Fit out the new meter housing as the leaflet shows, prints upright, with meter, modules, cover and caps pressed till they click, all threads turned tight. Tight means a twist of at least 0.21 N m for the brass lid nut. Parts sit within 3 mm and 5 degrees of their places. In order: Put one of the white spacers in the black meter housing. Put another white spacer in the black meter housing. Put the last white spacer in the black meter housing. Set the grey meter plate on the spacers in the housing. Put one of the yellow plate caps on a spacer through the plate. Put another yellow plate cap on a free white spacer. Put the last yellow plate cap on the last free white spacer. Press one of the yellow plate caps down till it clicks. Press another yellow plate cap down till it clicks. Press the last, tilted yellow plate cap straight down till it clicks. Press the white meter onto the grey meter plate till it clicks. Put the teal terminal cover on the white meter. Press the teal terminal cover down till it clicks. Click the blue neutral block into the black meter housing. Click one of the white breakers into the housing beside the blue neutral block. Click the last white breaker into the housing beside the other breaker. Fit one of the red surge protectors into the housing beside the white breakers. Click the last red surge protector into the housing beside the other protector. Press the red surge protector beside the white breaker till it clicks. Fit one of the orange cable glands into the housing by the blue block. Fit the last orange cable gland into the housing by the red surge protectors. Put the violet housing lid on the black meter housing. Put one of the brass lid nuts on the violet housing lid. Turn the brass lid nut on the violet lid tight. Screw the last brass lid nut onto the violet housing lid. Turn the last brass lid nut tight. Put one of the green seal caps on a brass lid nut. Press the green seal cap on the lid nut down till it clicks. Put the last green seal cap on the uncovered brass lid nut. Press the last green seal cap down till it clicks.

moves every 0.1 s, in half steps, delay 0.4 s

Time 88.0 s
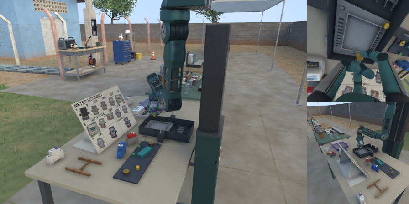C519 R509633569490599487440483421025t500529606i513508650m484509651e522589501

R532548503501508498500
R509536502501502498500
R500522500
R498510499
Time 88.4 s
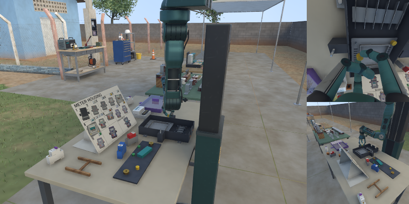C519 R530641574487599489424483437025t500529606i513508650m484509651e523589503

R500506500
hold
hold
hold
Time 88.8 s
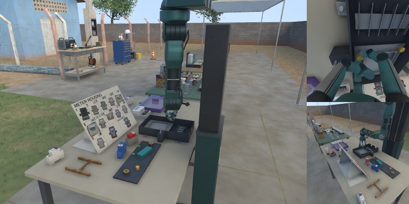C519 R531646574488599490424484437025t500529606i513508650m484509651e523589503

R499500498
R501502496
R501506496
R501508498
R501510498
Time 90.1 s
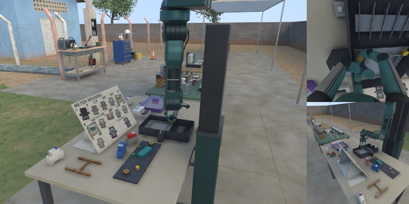C519 R532650573488599490424484437025t500529606i513507650m485509650e523589502

hold
Ri513508499m488507499
Ri511507497m489507497
Ri511507497m489507497
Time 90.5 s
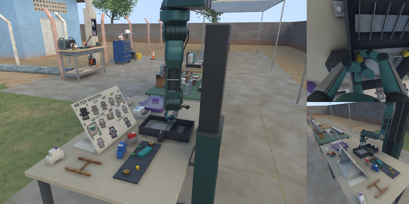C519 R532651573488599490424484437024t500529606i513507650m485509650e523589502

R499500502i508505501m493504501
Ri502501504m500500504
Ri498499504m503498504
Ri496498503
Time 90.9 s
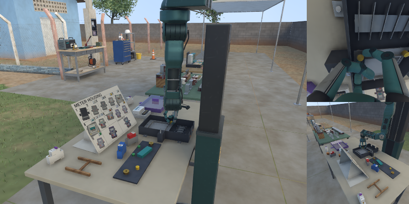C519 R532651573488599490424484437039t500529606i522513647m476514648e523589502

Rm504498501
hold
hold
hold
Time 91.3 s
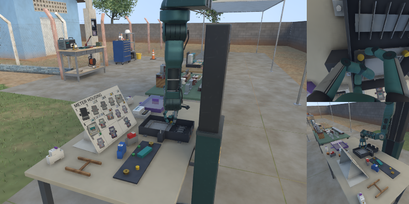C519 R532651573488599490424484437040t500529606i524514651m476514652e523589502

R497482497501502502500
R488464493501506504500
R458462479501520512500
R424470462502534520500
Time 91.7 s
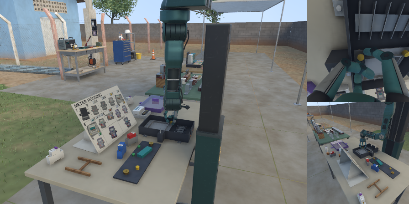C519 R532651573488599490424484437037t500529606i522513652m478513652e523589502

R401478448502544527500
R391482441502550529500
R386484438500552529500
R384484438498550530500
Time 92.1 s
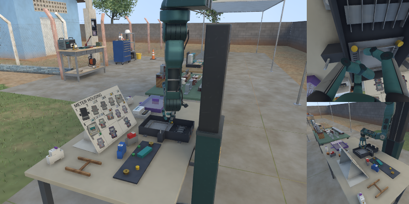C519 R522644569478597494417478449037t500529606i522513652m478513652e523589498

R384482438496542528500
R384480438494536529500
R388480433491528526500
R392480425488522524500
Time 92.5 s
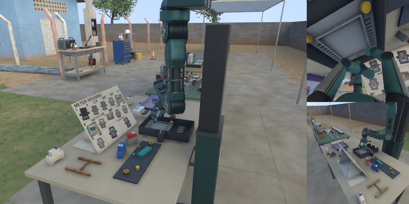C519 R498640556459591507410461481037t500529606i522513652m478513652e527588487

R397482414483518522500
R405486405481514520500
R417488397477512515500
R432492389476512511500
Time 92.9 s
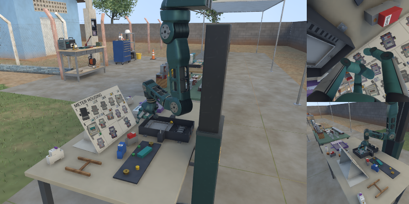C519 R473635542446583514417445503037t500529606i522513652m478513652e534588486

R445496379474514505500
R461500374470516498500
R479506371469518493500
R494512368469520486500
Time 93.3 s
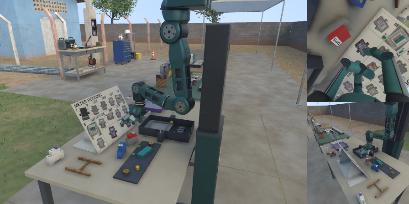C519 R456632519439579508424438521037t500529606i522513652m478513652e537588492

R518518372472524475500
R538522376473530466500
R558526387477534459500
R576530398482538453500
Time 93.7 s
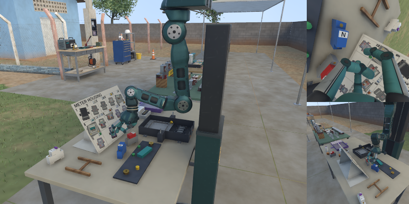C519 R451633491444583500426449543037t500529606i522513652m478513652e535588498

R587530412489538449500
R589530426494536450500
R568530449497526461500
R543528470499514475500
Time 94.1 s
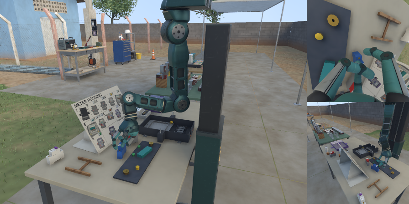C519 R464639467470595499430479568037t500529606i522513652m478513652e531589501

R519522488498506486500
R505516496
R499510498
R500506500
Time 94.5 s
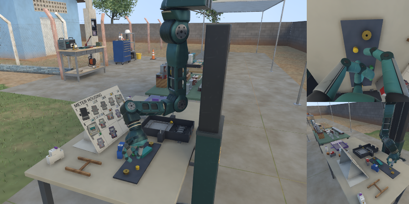C519 R480645456498600501441498581037t500529606i522513652m478513652e529589501

R500502500
hold
hold
R500504500
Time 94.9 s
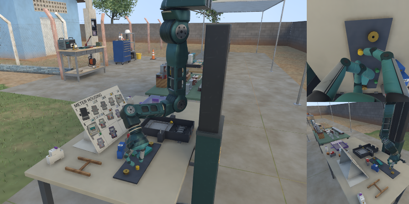C519 R481648455500600500441500581037t500529606i522513652m478513652e529589501

R500508500500502500500
R500514500
R500518500
R500520500
R500520500
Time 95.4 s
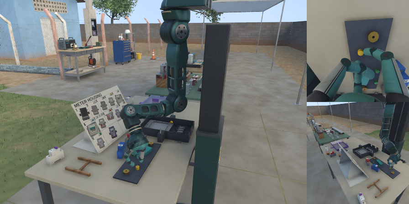C519 R481649455500600500442500581037t500529606i522513652m478513652e529589501

R500514500
R500506500
R500502500
hold
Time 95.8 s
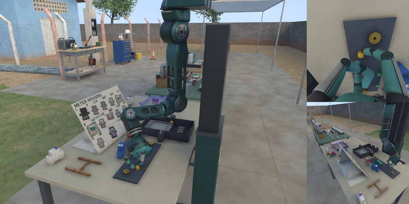C519 R481652455500600500442500582037t500529606i522513652m478513652e528589501

hold
hold
Ri492495500m508495500
hold
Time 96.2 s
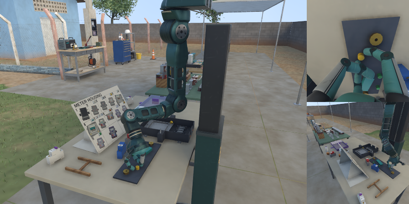C519 R481654455500600500442500582037t500529606i522513652m478513652e528589501

Ri493496500m507496500
hold
Ri496497500m504498500
Ri493496499m506497499
Ri492495499m508496499
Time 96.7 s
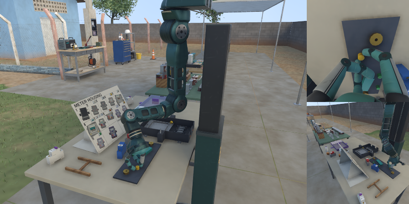C519 R481654455500600500442500582028t500529606i516509652m484509652e528589501

Ri490495497m509495497
Ri490494495m510494495
Ri489494493m511493493
hold
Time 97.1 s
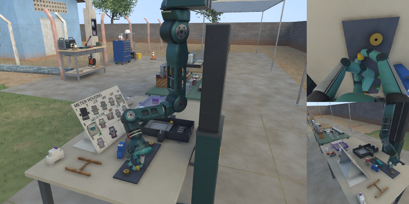C519 R481654455500600500442500582026t500529606i515509654m485509654e528589501

R500502500
R500498500
R500480500
R499458502500502500500
R492432517500512500500
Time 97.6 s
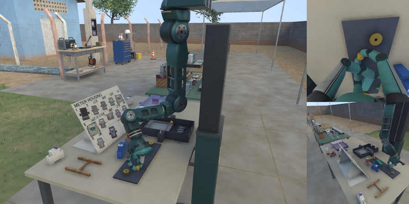C519 R481654455500600500442500582026t500529606i515508653m485508653e528589501

R484416538500528500500
R473426572500554500500
R465448602502574499500
R464472619502582499500
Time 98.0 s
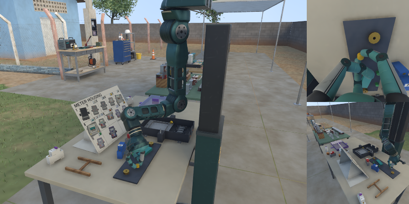C519 R481647456500600500443500583026t500529606i515508653m485508653e530589501

R470490624502582499500
R477500626502582499500
R484502628502580501500
R493500631502582501500
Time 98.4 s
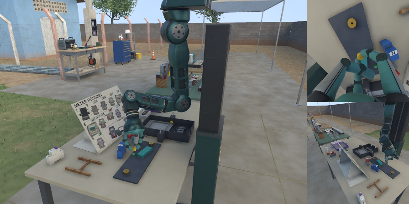C519 R474633473500600499483501599026t500529606i515508653m485508653e536588499

R501500637502584499500
R510502639504582499500
R516502639504582499500
R526502636504582499500
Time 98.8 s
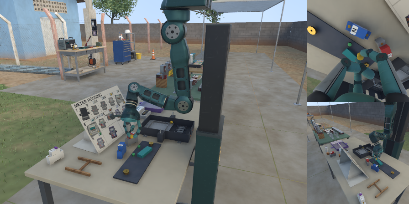C519 R469633500500600499542501591026t500529606i514508653m485508653e536588491

R534502636504582499500
R543502631502580499500
R551504629502582499500
R555522617502578499500
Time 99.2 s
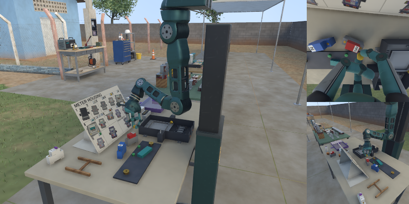C519 R472633529500600499587501550025t500529606i514508653m485508653e529589491

R555540601504568499500
R538550564503544497500
R519550528501520498500
R507538508502508499500
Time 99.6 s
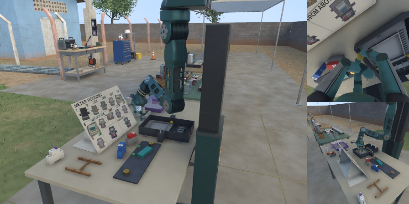C519 R481634557499600499600501492026t500529606i514508653m485508653e523589497

R501522502
R500512500
hold
R500502500
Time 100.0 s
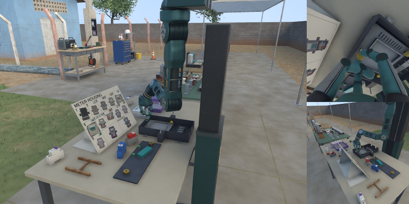C519 R488644569500600499594500465025t500529606i514508653m485508653e523589500

hold
hold
R500502500
R502504499
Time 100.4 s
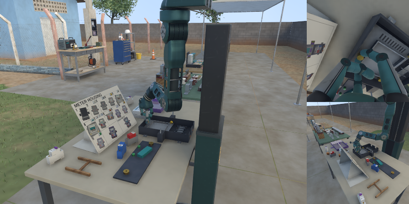C519 R488646569500600500593500464026t500529606i514508653m485508653e523589499

R504508501
R502510501
R500510500
R500510500
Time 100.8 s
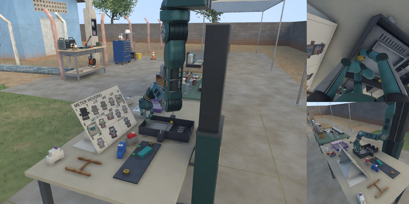C519 R488646569500600500593500464025t500529606i514508653m485508653e523589499

R499512498
R500510500
R500508500
hold
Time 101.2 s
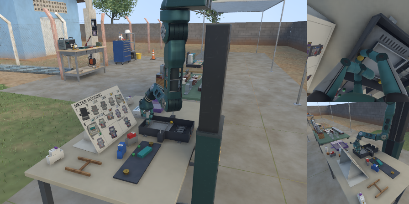C519 R488648569500600500593500464025t500529606i514508653m485508653e523589499

hold
R500500500
hold
Ri508505500m492505500
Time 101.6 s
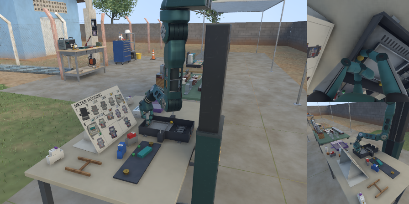C519 R488650569500600500593500464025t500529606i514508653m485508653e523589499

Ri514508499m486508499
Rm487507498
Rm491505500
Ri500500501m500500501
Ri496498501m504498501
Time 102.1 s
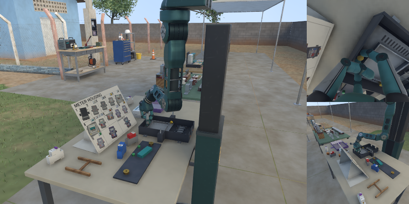C519 R488650569500600500593500464029t500529606i516509652m483510653e523589499

Rm505497500
Ri496498500
Rm502499500
hold
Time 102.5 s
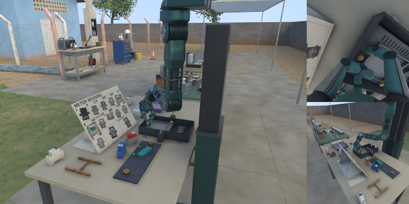C519 R488650569500600500593500464044t500529606i526515652m473515653e523589499

hold
R500482500
R500466500
R500462500
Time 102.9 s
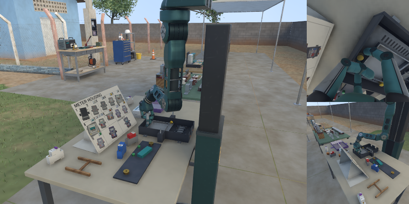C519 R488650569500600500593500464037t500529606i522513653m478513653e523589499

R500466500
R500480500
R500494500
hold
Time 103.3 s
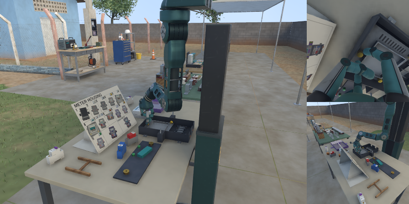C519 R488645569500600500593500464037t500529606i522513653m478513653e523589499

hold
R500496500501488498500t500472543i496497500m505497500
R501492498505474496500t500466546
R501492498509456495500i495497500
R503498497513440494500i495497500m505497500
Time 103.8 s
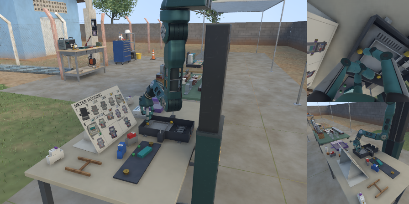C519 R488642569500600500593500464037t500529606i522513653m478513653e523589499

R505500494515428495500t500496503i495497500m505497500
R507500494516422497500i495497500m505497500
R507500496516418499500i495497500m505497500
R505502496517422501500i495497500m505497500
